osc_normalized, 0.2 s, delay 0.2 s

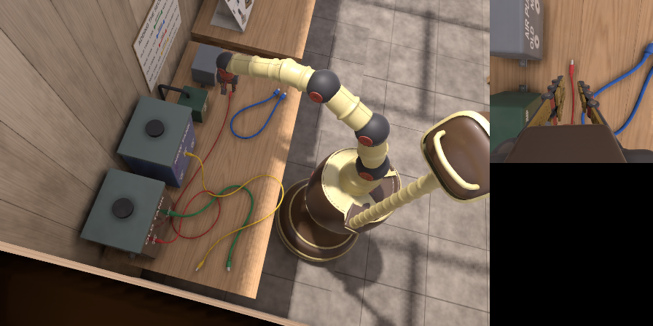R 740 -141 111, 5 -22 -97, -95 -30 1, 26. Base. Camera 347 668 1454, 11 -35 -93, -90 -43 5

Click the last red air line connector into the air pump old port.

[0.005, -0.034, -0.008, 0.007, 0.004, -0.019, 0.60, 0.000, 0.000, 0.000]
